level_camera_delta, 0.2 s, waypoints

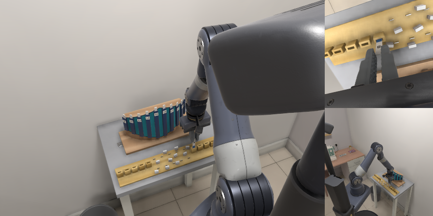R 93 882 756, 0 100 -1, -94 0 -35, 10. Base. Camera 976, -3 68 73, 100 4 0

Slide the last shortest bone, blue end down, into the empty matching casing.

R500493501500500500490
